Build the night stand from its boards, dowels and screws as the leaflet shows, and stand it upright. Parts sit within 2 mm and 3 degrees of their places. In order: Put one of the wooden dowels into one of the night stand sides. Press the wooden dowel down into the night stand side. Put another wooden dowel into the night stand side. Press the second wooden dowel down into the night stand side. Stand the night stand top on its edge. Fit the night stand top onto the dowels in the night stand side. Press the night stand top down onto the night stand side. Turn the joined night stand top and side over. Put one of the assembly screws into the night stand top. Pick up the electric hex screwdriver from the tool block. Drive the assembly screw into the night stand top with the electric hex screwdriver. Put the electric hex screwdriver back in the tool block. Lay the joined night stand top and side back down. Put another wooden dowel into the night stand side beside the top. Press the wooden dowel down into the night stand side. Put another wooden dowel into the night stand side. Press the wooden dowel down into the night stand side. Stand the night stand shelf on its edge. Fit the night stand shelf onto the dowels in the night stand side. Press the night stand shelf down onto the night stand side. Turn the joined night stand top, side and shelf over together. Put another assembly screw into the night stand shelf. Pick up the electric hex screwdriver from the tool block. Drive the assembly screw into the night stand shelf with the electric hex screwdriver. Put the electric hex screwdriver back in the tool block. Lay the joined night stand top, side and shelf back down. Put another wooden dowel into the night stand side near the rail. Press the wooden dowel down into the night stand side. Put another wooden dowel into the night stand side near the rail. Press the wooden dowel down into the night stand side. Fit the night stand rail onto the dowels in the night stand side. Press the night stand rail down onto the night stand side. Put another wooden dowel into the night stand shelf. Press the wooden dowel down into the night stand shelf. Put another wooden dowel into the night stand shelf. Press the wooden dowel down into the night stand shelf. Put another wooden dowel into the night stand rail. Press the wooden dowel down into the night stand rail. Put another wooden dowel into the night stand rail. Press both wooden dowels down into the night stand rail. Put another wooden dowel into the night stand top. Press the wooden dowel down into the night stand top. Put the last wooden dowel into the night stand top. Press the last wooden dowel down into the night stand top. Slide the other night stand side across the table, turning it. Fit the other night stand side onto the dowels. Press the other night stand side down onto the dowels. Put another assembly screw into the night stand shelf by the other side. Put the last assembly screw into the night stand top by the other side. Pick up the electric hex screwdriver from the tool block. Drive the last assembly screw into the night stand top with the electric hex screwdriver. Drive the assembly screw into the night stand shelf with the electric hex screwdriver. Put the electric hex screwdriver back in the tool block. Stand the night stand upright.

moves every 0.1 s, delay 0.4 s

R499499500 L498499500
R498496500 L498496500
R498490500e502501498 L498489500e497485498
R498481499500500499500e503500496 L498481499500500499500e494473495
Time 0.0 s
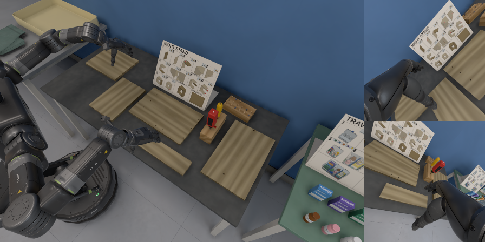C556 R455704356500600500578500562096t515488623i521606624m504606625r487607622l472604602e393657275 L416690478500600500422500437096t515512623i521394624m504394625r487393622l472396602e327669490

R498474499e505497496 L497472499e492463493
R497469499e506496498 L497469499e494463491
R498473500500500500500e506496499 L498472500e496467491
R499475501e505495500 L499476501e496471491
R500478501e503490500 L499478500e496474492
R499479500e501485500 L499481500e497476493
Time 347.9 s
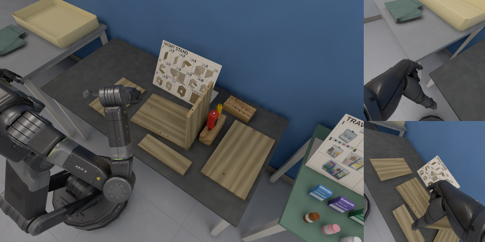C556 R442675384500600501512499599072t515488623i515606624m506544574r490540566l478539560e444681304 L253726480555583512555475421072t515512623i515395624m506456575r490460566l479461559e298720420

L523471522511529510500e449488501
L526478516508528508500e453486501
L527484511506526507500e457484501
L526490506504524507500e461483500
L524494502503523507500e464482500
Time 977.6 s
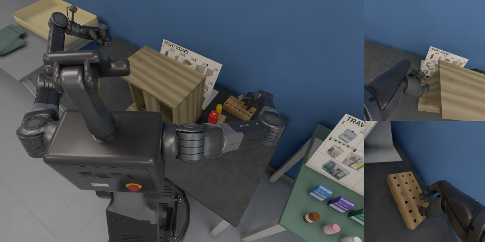C556 R596746440500600500509500600014t515533624i524562625m506562625r490540566l478539559e575665348 L403665477572559463472476407005t515467625i516438626m507456574r491460566l478461559e361660399

Rt499491503
hold
Rm500501500
R499502498t499495501
Rt499494501
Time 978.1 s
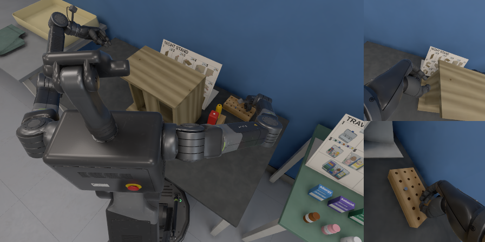C556 R596750439500600501509499600008t515536623i523559625m506560625r490540566l479539560e574667348 L403665477572559463472476407005t515467625i516438626m507456574r491460566l478461559e361660399

Rt500501501i500497500m500496500
R499500498t500503501i500496500m500495500
R499499498i500495500m500495500
Rt500505500i500495500m500495500
Rt499502500i500495500m500495500
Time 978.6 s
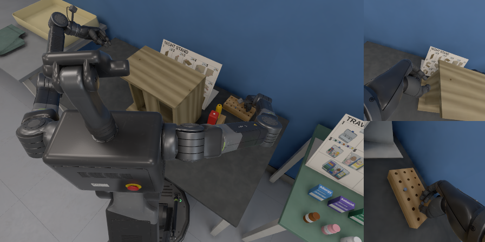C556 R596750439500600501509499600011t515535624i524561625m506561625r490540566l479539560e574667349 L403665477572559463472476407005t515467625i516438626m507456574r491460566l478461559e361660399

Rt500503499i499499500m500499500
Rt500507497i499498498m500499498r500500499l500500499
Rt501512496i498496498m499497497r500500497l500500497
Rt501513496i499495498m499496498l501500497
Rt501511496m500496498r500500497
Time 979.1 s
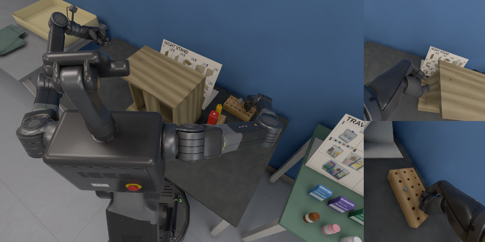C556 R596750439500600500509500600002t516537625i524556626m506554626r490540566l479539560e574667348 L403665477572559463472476407005t515467625i516438626m507456574r491460566l478461559e361660399

Ri499494498r500500497l501501498
Rt500509497l500500498
Rr500500497l500500498
Rr500500497l500500498
hold
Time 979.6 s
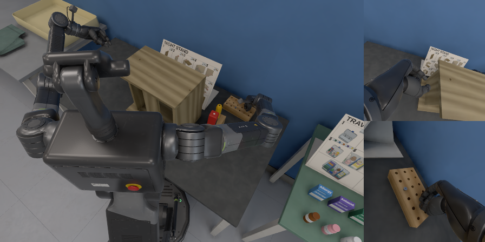C556 R596750439500600500509500600000t516541624i524556625m506554625r490540562l479539557e574667348 L404665477572559463472476407005t515467625i516438626m507456574r491460566l478461559e361660399

Rr500501498l500501498
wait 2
R499497499t501508497i499495498r499501499l500501499
R499494499
R499490500t500507497i499496498m500498499l500501499
R499486500t500506498i499496499r500502499
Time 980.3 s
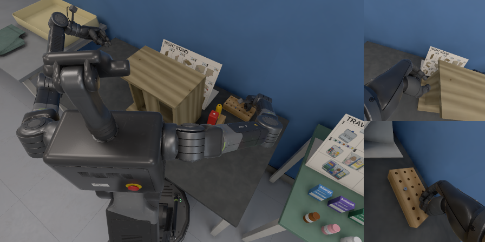C556 R596750439500600500509499600000t515541624i524556625m506554624r490541558l479540552e574667348 L404665477572559463472476407005t515467625i516438626m507456574r491460566l478461559e361660399

R499484499
R499482499r500501500
R499481499l501500501
R500481499
R499483499
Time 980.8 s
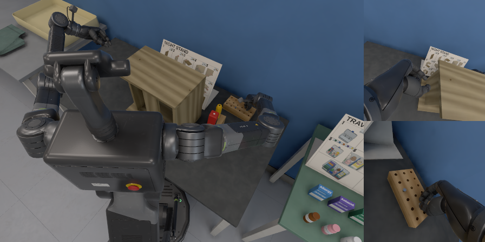C556 R596748439500600500509500600000t516540624i525556625m506554624r490542557l478542551e575665348 L404665477572559463472476407005t515467625i516438626m507456574r491460566l478461559e361660399

R499487499
R499492499
hold
hold
hold
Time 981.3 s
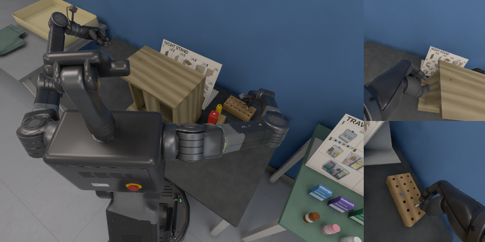C556 R596740439501600501509499600000t516540624i525556626m506554624r490543557l479542552e577661345 L403665477572559463472476407005t515467625i516438626m507456574r491460566l478461559e361660399

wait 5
R499499502
R498499504
R497499508500499500500
R497499509
R498501508
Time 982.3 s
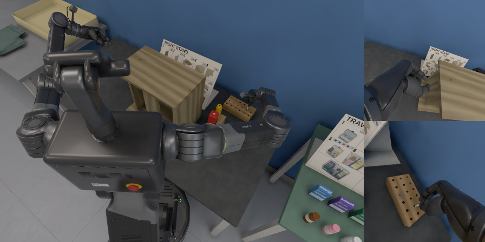C556 R596738439500600500509500600000t516540624i525556626m506554624r490543557l479542552e578660345 L404665477572559463472476407005t515467625i516438626m507456574r491460566l478461559e361660399

R498503505
R499503502
R499502500i498497499r500499501l500499501
R499502499
hold
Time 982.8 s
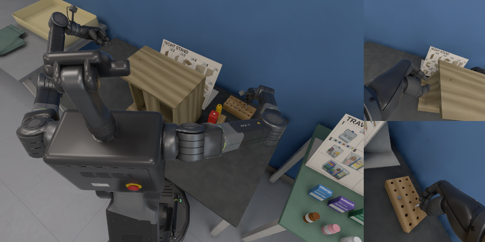C556 R596739443500600500508500600000t516540624i525556626m506554624r490543557l479542552e576662348 L403665477572559463472476407005t515467625i516438626m507456574r491460566l478461559e361660399

R499501499
R499500499
R499500499
hold
hold
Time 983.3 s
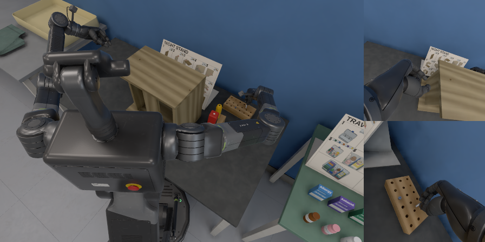C556 R596741443500600500508500600000t515541624i524557626m506553624r490542558l478541553e575664349 L403665477572559463472476407005t515467625i516438626m507456574r491460566l478461559e361660399

Rt501503499i500495498
hold
hold
Rt501504499i499498499
hold
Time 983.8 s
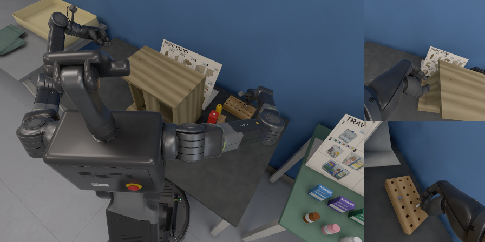C556 R595741443500600500508500600000t515542623i523557626m506553624r490542558l478541553e575664350 L403665477572559463472476407005t515467625i516438626m507456574r491460566l478461559e361660399

hold
hold
hold
hold
R499490499
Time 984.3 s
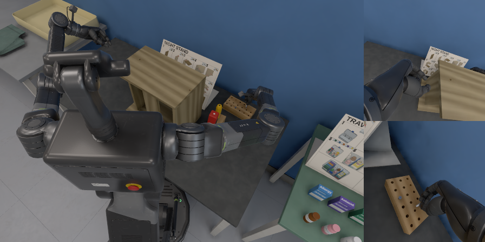C556 R595741443500600500508500600000t515542624i524556625m506553624r490542558l478541553e575664350 L404665477572559463472476407005t515467625i516438626m507456574r491460566l478461559e361660399

R499481499500501500500
R497468500
R492462501e508480493
R478458505499501500500e507479496
R464459509499502500500
R454460512
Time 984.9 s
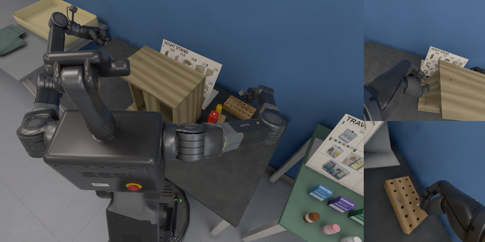C556 R596739443500600500509500600000t515542624i524556625m506552624r490542558l478541553e576662349 L404665477572559463472476407005t515467625i516438626m507456574r491460566l478461559e361660399

R454461512500502499500
R453462512
R452463512500502499500
R451464512
R450464512500501499500
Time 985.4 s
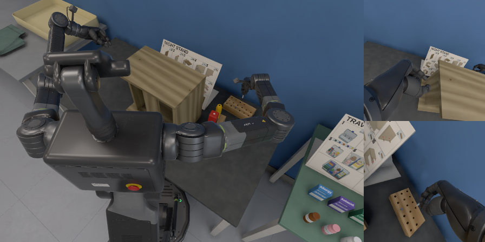C556 R584720447500600499511500599000t515542624i524556625m506552624r490542558l478541553e579654347 L403665477572559463472476407005t515467625i516438626m507456574r491460566l478461559e361660399

R450465511
R450465511500501499500e489494525
R449465511
R449466511
R449467511t500504498i499496499r500501499l500500499
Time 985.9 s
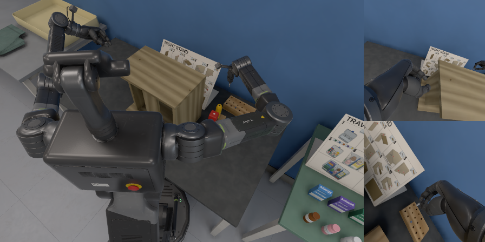C556 R562703453502600500513500599000t515542624i524556625m506552624r490542558l478541553e577652352 L404665477572559463472476407005t515467625i516438626m507456574r491460566l478461559e361660399

R449467511500500499500
R448467510
R449468509e473489534
R448469509e471486533
R448470509499499499500e468484533
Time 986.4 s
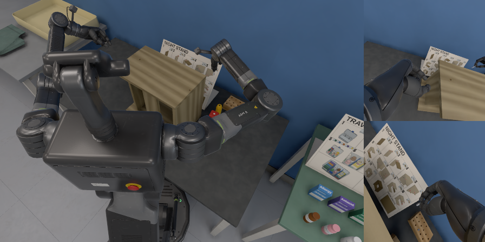C556 R538688459503600500515500599000t515542624i524556625m506552624r490542558l478541553e570649366 L403665477572559463472476407005t515467625i516438626m507456574r491460566l478461559e361660399

R447471508
R446472508500498500500
R445473507
R445476505500497501500
R444480503500496501500
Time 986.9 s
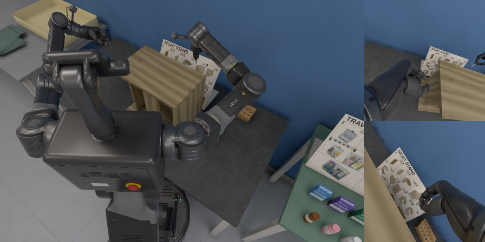C556 R513673464504600499514500599000t515542623i524556625m506552624r490543557l478541552e558644382 L403665477572559463472476407005t515467625i516438626m507456574r491460566l478461559e361660399

R443484502500494501500e460486519
R442491500501493501500
R441496498501493501500
R441504496501493502500
R442507495500492502500
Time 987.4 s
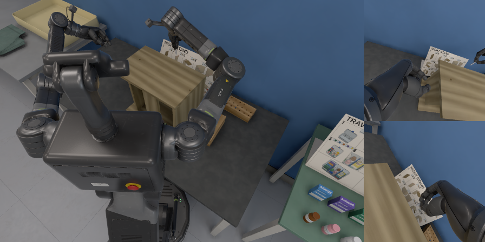C556 R487661468504600499510501599000t515542623i524555625m506552624r490543557l478541552e539638395 L403665477572559463472476407005t515467625i516438626m507456574r491460566l478461559e361660399

R449510495500493502500
R455509496500494502500
R468507497501496502500
R479504497501497501500e485498502
R490502498e491499501
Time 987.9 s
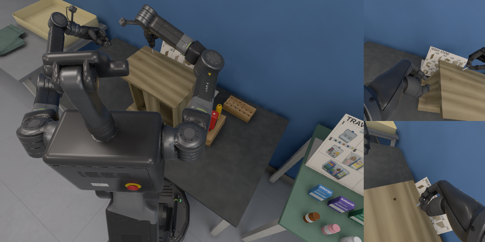C556 R458661468502600500498500600000t515542623i524555625m506552624r490543557l478541552e521636401 L403665477572559463472476407005t515467625i516438626m507456574r491460566l478461559e361660399

Re497497500
hold
hold
hold
hold
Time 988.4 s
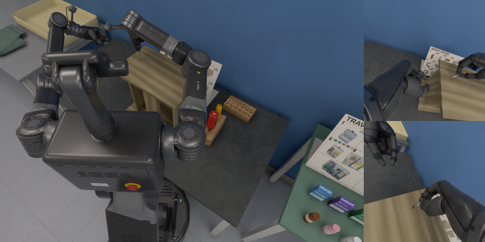C556 R443664467500600500492500600000t515542623i524555625m506552624r490543557l478541552e511637403 L403665477572559463472476407005t515467625i516438626m507456574r491460566l478461559e361660399

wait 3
R503499498
hold
R503499498
R502499498
hold
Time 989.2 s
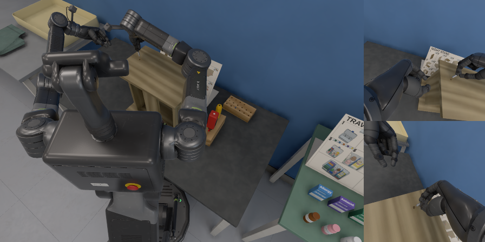C556 R443664467500600500492500600000t515542623i524555625m506552624r490543557l478541552e511636403 L403665477572559463472476407005t515467625i516438626m507456574r491460566l478461559e361660399

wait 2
R501499499
hold
Rt501503500
hold
R501499498500500501500
R502501497500500503500t501504499
R503503496501500505500m500499500
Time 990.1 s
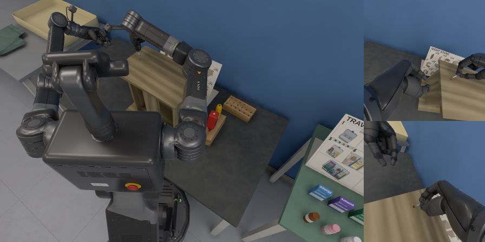C556 R443664467500600500492500600000t515542623i524555625m506552624r490543557l478541552e511636403 L403665477572559463472476407005t515467625i516438626m507456574r491460566l478461559e361660399

R504506495502500506500
R503507495502500505500
R502507497t501505499
R501505499
R501505499
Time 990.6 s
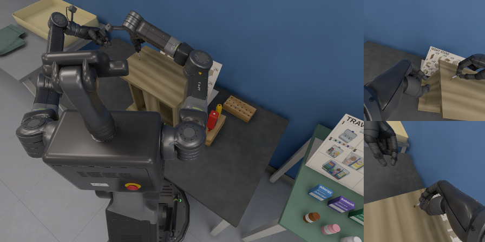C556 R443665467497600500492499600000t515542624i524555625m506552624r490543557l478541552e513638403 L403665477572559463472476407005t515467625i516438626m507456574r491460566l478461559e361660399

R501505499t501505498i499495499m500498499
R501507498
R501508498
R501508499
R501505499
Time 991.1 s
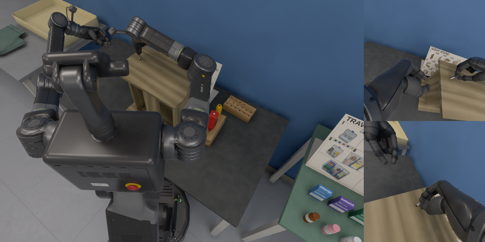C556 R443669466493600502492497600000t515542624i524556625m506552624r490543557l478541552e516641402 L403665477572559463472476407005t515467625i516438626m507456574r491460566l478461559e361660399

hold
hold
hold
Ri499497499m500499500
Rt500500499i500501500m500503501r500499502l501500502
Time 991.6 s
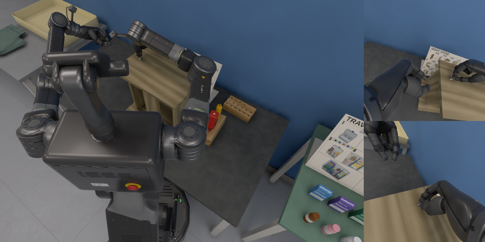C556 R443672466493600502492497600000t515542624i524555625m506552624r490543557l478541552e517644402 L403665477572559463472476407005t515467625i516438626m507456574r491460566l478461559e361660399

Rt500492500i500506500m500509501r500498506l501499503
Rt500488501i500508500m500512501r500499504l501498507
Ri500508500m500511501
Ri500504500m500505501r500500502
hold
Rr500500502
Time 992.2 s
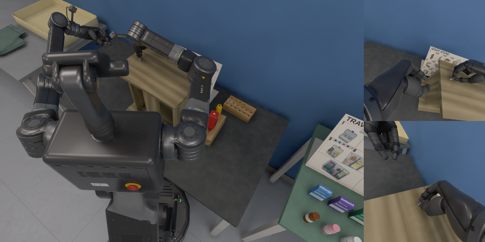C556 R443673466493600502492497600000t515540623i524557626m506554624r490541560l479540554e517644402 L403665477572559463472476407005t515467625i516438626m507456574r491460566l478461559e361660399

Rm500499500r500500502
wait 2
R501493499r500499501
R502486499
R504477499
R509475498500499500500
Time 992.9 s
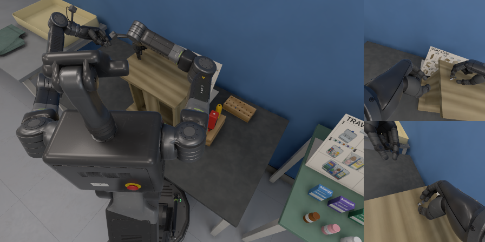C556 R443672466493600502492497600019t515530625i524564625m506564626r490541565l479539559e517644402 L403665477572559463472476407005t515467625i516438626m507456574r491460566l478461559e361660399

R528481497500497500500
R548493496500495499500
R562501495500493499500
R564502495500492499500e550507482
R562502495500492499500e548505479
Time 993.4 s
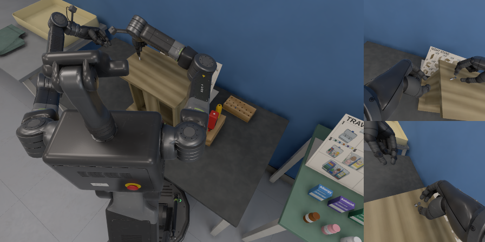C556 R445666466493600502491497600019t515530625i524564625m506564626r490540566l479539559e517640402 L403665477572559463472476407005t515467625i516438626m507456574r491460566l478461559e361660399

R561502495500492499500e545504477
R561503495499492499500e542505475
R561502495499493499500
R561502495500493499500
R561505495500493498500
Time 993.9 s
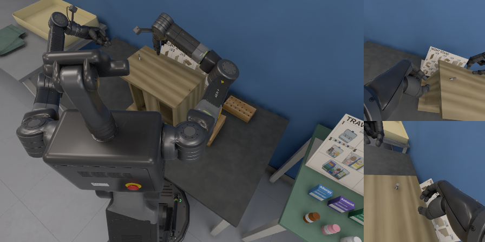C556 R471665464494600502481497598019t515530625i524564625m506564626r490540566l479539559e539643395 L403665477572559463472476407005t515467625i516438626m507456574r491460566l478461559e361660399

R560509494500493498500
R558515493499494499500
R555524491499494499500
R551531491500495499500
R545538490500496499500
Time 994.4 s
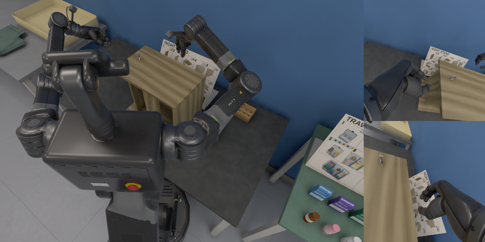C556 R500667462496600501469498595019t515530625i524564625m506564626r490540566l479539559e557645382 L403665477572559463472476407005t515467625i516438626m507456574r491460566l478461559e361660399

R541541489500497500500e517510473
R539544488500498500500
R539545488500498499500
R538546489500498499500
R538545489500497499500
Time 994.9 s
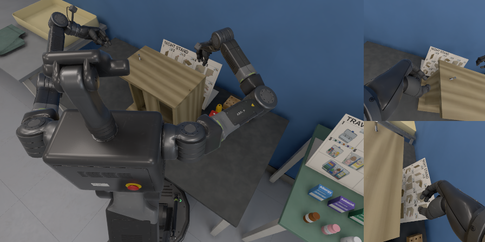C556 R526679458498600500460499592019t515530625i524564625m506564626r490540566l479539559e569651368 L403665477572559463472476407005t515467625i516438626m507456574r491460566l478461559e361660399

R538545489500497500500
R537544489
R538545489500498499500
R538545489500498499500
R538545488500497499500
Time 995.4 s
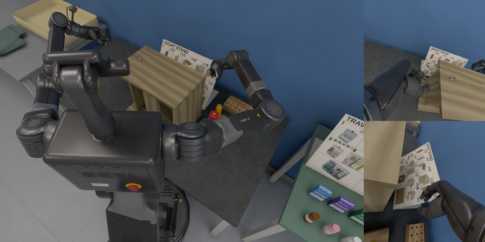C556 R545701453499600500456500590019t515530625i524564625m506564626r490540566l479539559e574656356 L403665477572559463472476407005t515467625i516438626m507456574r491460566l478461559e361660399

R537546488500497499500
R537545489501497499500e493516504
R536543489
R530535490500498499500
R521525493
